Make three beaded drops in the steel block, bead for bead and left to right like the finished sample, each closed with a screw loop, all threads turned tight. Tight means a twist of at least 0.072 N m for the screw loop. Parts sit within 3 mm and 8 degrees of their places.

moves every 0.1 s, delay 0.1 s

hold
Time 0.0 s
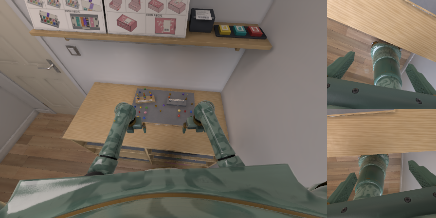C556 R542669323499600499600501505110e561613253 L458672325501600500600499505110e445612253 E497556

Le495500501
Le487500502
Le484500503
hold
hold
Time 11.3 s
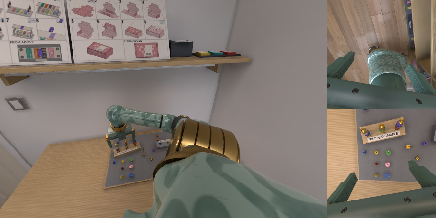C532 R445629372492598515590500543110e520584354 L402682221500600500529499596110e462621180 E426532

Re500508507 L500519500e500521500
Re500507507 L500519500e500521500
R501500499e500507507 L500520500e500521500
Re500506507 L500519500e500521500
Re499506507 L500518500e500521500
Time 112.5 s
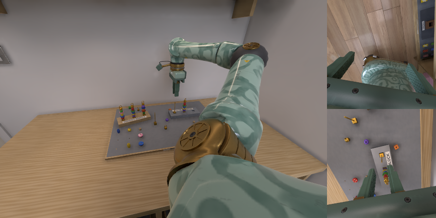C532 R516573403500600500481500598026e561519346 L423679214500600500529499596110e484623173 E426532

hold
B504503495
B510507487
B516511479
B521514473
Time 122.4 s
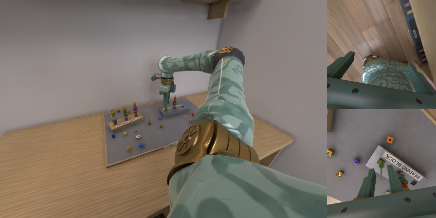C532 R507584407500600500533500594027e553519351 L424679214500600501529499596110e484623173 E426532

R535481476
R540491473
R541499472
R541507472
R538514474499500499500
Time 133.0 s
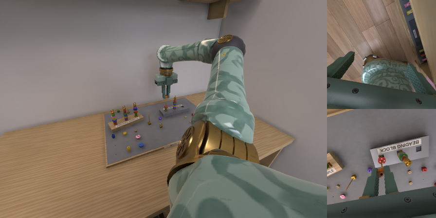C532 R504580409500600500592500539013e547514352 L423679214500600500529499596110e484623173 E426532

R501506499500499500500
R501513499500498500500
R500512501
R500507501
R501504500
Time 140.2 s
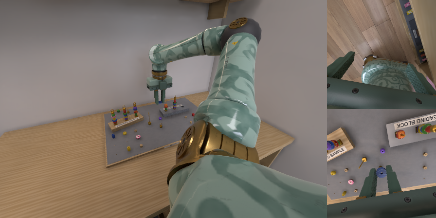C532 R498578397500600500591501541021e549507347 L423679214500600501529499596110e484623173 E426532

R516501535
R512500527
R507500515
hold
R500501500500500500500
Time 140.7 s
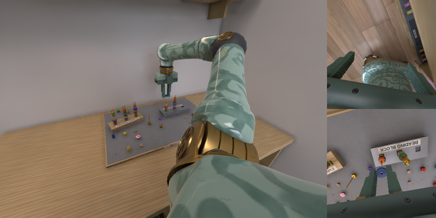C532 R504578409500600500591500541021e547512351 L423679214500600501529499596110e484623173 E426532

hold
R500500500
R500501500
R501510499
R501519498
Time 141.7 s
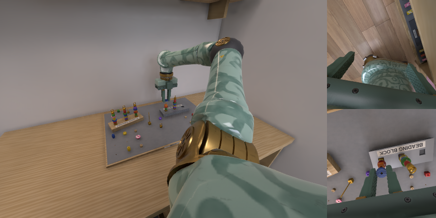C532 R504586409500600500591500541021e547516352 L423679214500600501529499596110e484623173 E426532

R501512500
R500511500
R500507499
hold
hold
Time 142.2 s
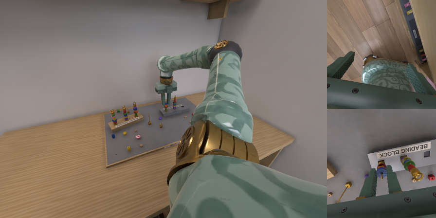C532 R504591409500600500591500541021e547517353 L423679214500600501529499596110e484623173 E426532

hold
R500500500500500500513
hold
hold
hold
R500491498500501500500
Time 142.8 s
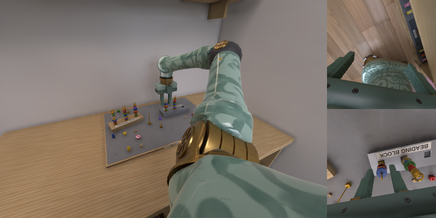C532 R504591409500600500591500541034e547518353 L423679214500600501529499596110e484623173 E426532

R499477496500503500500
R496471492500507500500e502486493
R494475487500513500500
R492483484500517500500
R491492482500517500500
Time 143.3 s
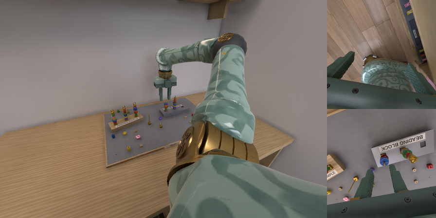C532 R501580404500600501597500523034e547509349 L423679214500600500529499596110e484623173 E426532

R491501482499517500500
R491509483499517500500
R491521485500516500500
R493535487500513500500
R496540491500508501500
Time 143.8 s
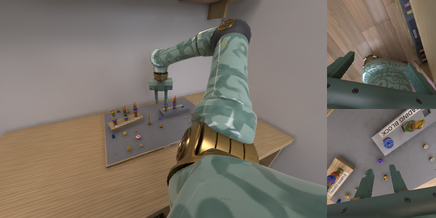C532 R496589395501600500600499493034e544506349 L423679214500600501529499596110e484623174 E426532

R498536496500504501500
R500524499
R500510499
hold
hold
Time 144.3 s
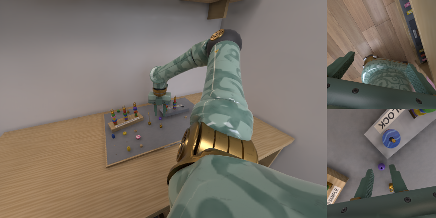C532 R495600394500600500599500489034e543510351 L423679214500600501529499596110e484623173 E426532

hold
R501510500
R501519500
R501518500
R501513500
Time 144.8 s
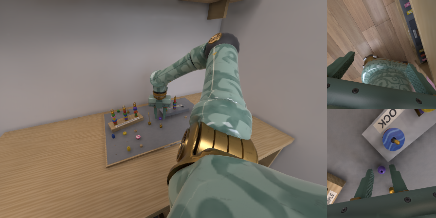C532 R496606394500600500599500489034e543513353 L423679214500600500529499596110e484623173 E426532

R500506500
hold
hold
R500502500500500500466
hold
hold
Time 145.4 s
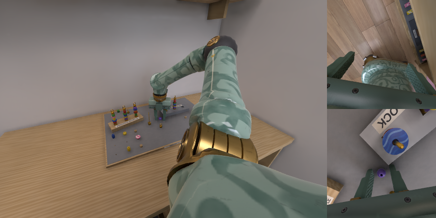C532 R496607394500600500599500489016e542514354 L423679214500600501529499596110e484623174 E426532

hold
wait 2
R500490500
R500477500
R501465500
R502459502
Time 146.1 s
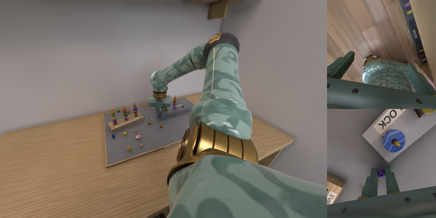C532 R496600394500600500599500489016e543509351 L423679214500600500529499596110e484623173 E426532

R504457506
R507461511
R511471520
R515483527
R515493527e502516509
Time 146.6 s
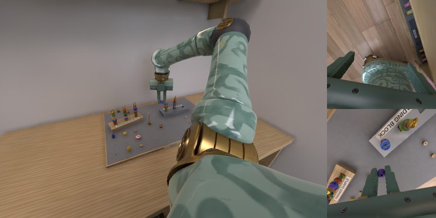C532 R500581401500600500599500489016e544505348 L423679214500600501529499596110e484623174 E426532

R512499521e504520510
R507500512e502513506
hold
hold
hold
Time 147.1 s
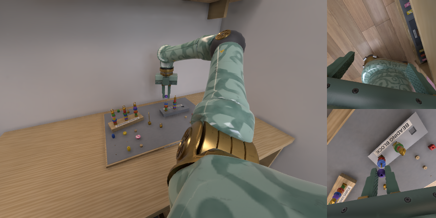C532 R504580409500600500599500489016e546511351 L424679214500600501529499596110e484623173 E426532

R500506500
R500512499
R500511500
R500506501
R500504500
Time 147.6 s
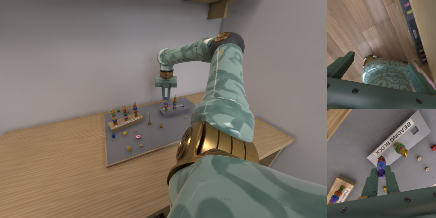C532 R504584409500600500599500489016e546513352 L424679214500600501529499596110e484623173 E426532

R500505499
R501507499
R501509500
R500508500
R500506500
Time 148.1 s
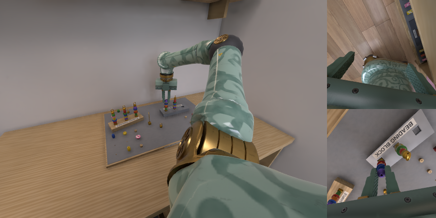C532 R504588409500600500599500489016e546514352 L424679214500600501529499596110e484623173 E426532

R500503499
hold
hold
R500500500500500500514
hold
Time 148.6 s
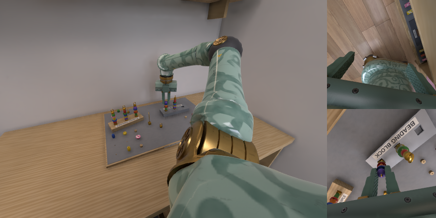C532 R504589409500600500599500489030e546515353 L424679214500600501529499596110e484623173 E426532

hold
hold
R500497500
R499485500500498500500
R495475500500493500500
R481477500500479500500
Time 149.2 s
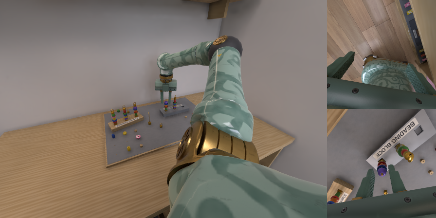C532 R503583409500600500600500494030e545513352 L424679214500600501529499596110e484623173 E426532

R467485500500466500500
R460494501500459500500
R459498501500457500500
R460500501500458500500
R461500501500459500500
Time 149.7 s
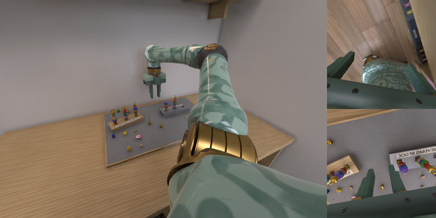C532 R482580410501600499577500563030e534523359 L424679214500600500529500596110e484623173 E426532

R460499501501459501500
R458499501501458501500
R458499500500457501500
R457501500500457501500
R457506500500458501500
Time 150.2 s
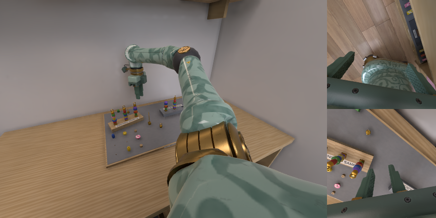C532 R463580410501600499515500599030e511522360 L424679214500600500529500596110e484623173 E426532

R459513500500459501500
R469525500501469501500
R481536500501482501500
R491535500500491501500
R496528500
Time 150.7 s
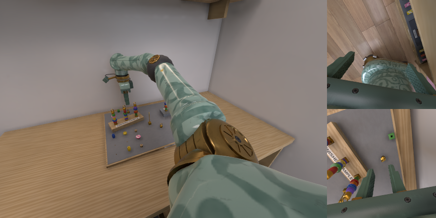C532 R447593411501600499460501592030e495531358 L424679214500600500529499596110e484623173 E426532

R498516500501500501500
hold
hold
hold
R501510502
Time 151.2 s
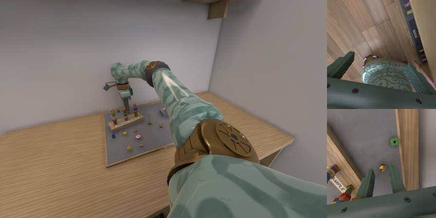C532 R447599411500600500459500591030e495532359 L424679214500600501529499596110e484623173 E426532

R502521503
R501520502
R501512500
R500505499
hold
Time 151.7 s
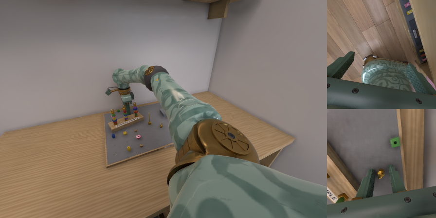C532 R447607412500600500459500591030e494536359 L423679214500600501529499596110e484623174 E426532

hold
R501503500500500500470
hold
hold
hold
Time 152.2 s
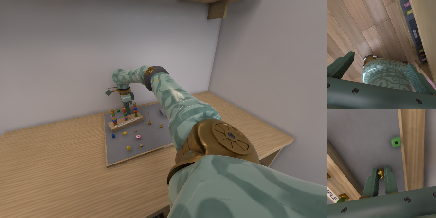C532 R447607412500600500459500591013e494536359 L423679214500600501529499596110e484623174 E426532

hold
hold
R500489501
R501474501500499500500
R506460499500495500500
R511455498500489500500
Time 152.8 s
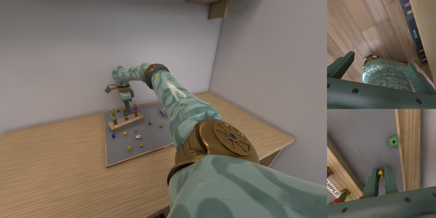C532 R448599412500600500458500591013e497531359 L424679214500600500529499596110e484623173 E426532

R520458499500479500500
R529465499500469499500
R535475498500462499500
R538485498500459500500e543510508
R539492499500458500500
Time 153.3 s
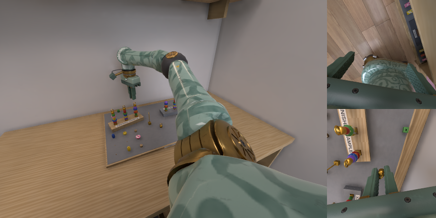C532 R463580411500600500413499549013e517528362 L424679214500600501529499596110e484623174 E426532

R539497499500458499500
R538499498500457499500
R538500498500457499500
R539501498500457499500
R539500498500458499500
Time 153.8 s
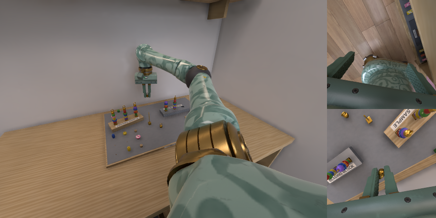C532 R482579410499600501402499479013e536543362 L423679214500600501529499596110e484623173 E426532

R539500498500458499500
R538501498500458498500e518523494
R534501498500462498500e517513494
R528500498499469499500e516506494
R516500499499482499500
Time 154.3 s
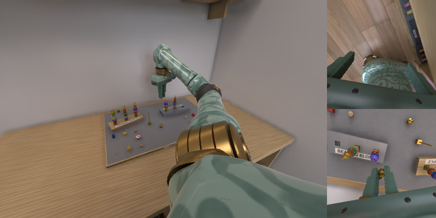C532 R503580409499600500448500415013e545555358 L423679214500600501529499596110e483623173 E426532

R506500500
hold
R500499499500500500500
R500501499
R500507499
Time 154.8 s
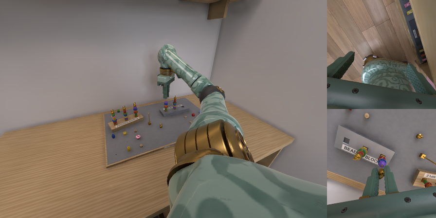C532 R504580409500600500453500412013e546555358 L423679214500600501529499596110e484623173 E426532

R500512499e505505497
R501511499e505502498
R501506499e505502497
R501504499e503500499
R500504499
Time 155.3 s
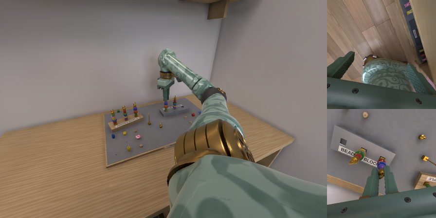C532 R504585408500600500452500412013e548556357 L423679214500600501529499596110e484623173 E426532

hold
hold
hold
R500502500500523501500
R500502500500546501500
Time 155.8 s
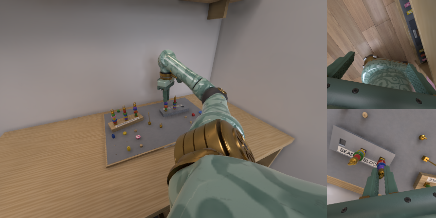C532 R504585408500600500433500426013e548555357 L423679214500600501529499596110e484623174 E426532

R500502499500553501500
R500502499499554501500
R500502500499555501500
R499502500499555500500
R499502499499554500500
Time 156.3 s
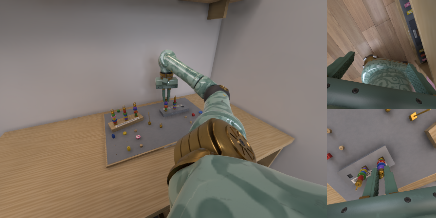C532 R504585408500600500400500509013e550552357 L423679214500600501529499596110e484623174 E426532

R499502499500555500500
R500502500500555501500
R500502500499554501500
R500502500499554501500
R500502500500555500500
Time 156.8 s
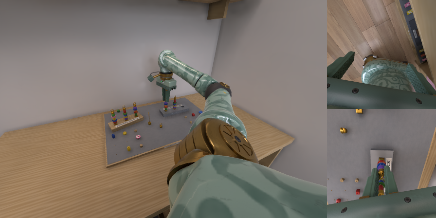C532 R504585408500600500456500590013e550550357 L423679214500600501529499596110e484623174 E426532

R500502500500555500500e499502499
R500502500499555501500
R500502501499554501500
R500502500499554501500
R501502500500554501500e500503499
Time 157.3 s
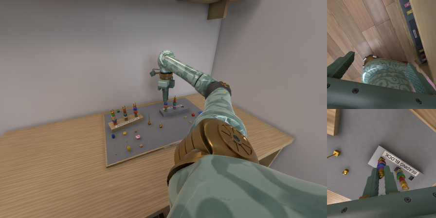C532 R504585409500600500554500584013e550550357 L423679214500600501529499596110e484623174 E426532

R501502500500555501500
R501502500499555501500
R501502500499555500500e498502500
R501502500499554500500
R501502500500554501500
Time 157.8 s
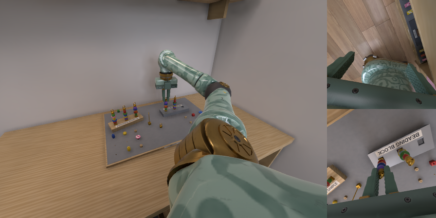C532 R504585409500600500600500497013e550550357 L423679214500600501529499596110e484623174 E426532

R501502499500555501500
R501502499500555501500
R500502499499554500500e499502499
R500502499499551500512
R500501500500532500500
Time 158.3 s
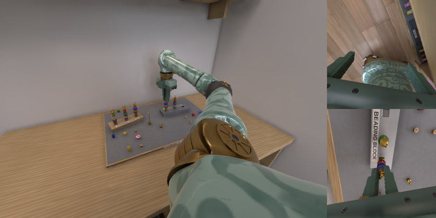C532 R504585409501600500550500414018e551549357 L424679214500600501529499596110e484623174 E426532

hold
R501500499500502501500
hold
hold
R500499500
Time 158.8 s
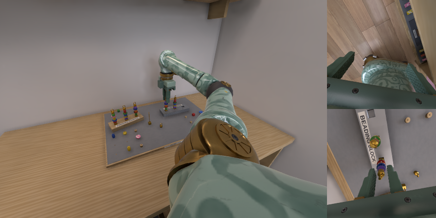C532 R505585409500600500541500409025e551550357 L424679214500600501529499596110e484623173 E426532

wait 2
R500499500500478500500
R500499500500457499500
R500499500500450499500
R501499499500449500500
R501499499500449500500
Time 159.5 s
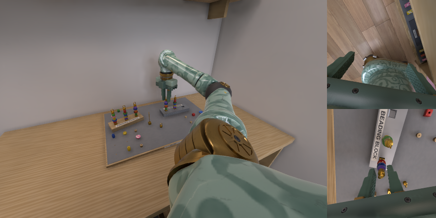C532 R504585409500600500586500449025e550551357 L424679214500600501529499596110e484623173 E426532

R501499500500450500500
R500498500500450500500
R500499500500449499500
R500499500500450499500
R500498500500450500500
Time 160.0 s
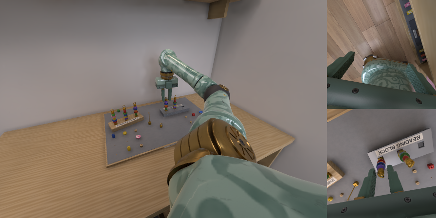C532 R505584409500600500586500551025e549553357 L424679214500600501529499596110e484623173 E426532

R500499500500449500500
R501499499501449500500
R501499499501450499500e500501500
R500499500500450499500
R500499500500449499500e500498500
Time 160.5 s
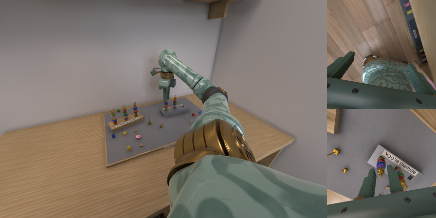C532 R504584408500600500516500599025e548555357 L423679214500600501529499596110e484623173 E426532

R500499500500449500500
R500498500500450500500e501500499
R500499500500450500500
R500499499500450499500e500499500
R501499499500450500500
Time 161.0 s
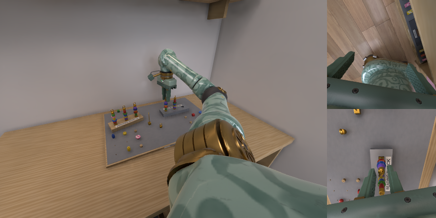C532 R504584409500600500428500569025e548555357 L423679214500600501529499596110e484623173 E426532

R501499500500449500500e501498500
R500499500501449500500
R500499500501449500500e500501500
R500499500500450500500
R500499499500450499500e500497501
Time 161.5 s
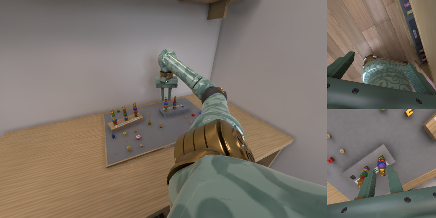C532 R504584409500600500405500470025e548556358 L423679214500600501529499596110e483623173 E426532

R500500499500450499500
R500500500500449500500e501498500
R500499500500449500500
R501499500500449500500
R501500500500453500500
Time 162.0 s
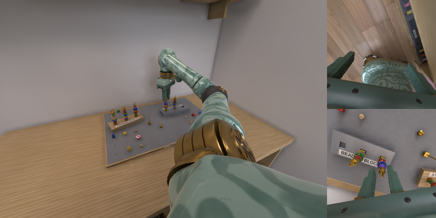C532 R504584409500600500471500404025e548555358 L423679214500600501529499596110e484623173 E426532

R500500500500472500500
R500499499500490500500
hold
hold
R500500500
